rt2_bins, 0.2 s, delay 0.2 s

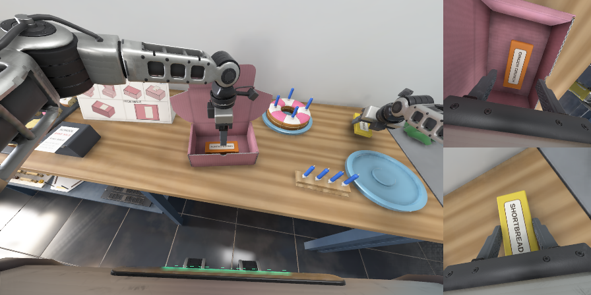R 603 -579 41, 54 -24 -81, -42 -91 0, 56. L 466 9 108, 0 0 -100, -100 -6 0, 73. Base. Head 2 52. Camera 115 2 477, 62 2 -79, 3 -100 0

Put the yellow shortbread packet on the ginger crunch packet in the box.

0 128 128 129 128 128 128 133 128 128 128 128 128 128 87 128 128 128 128 128
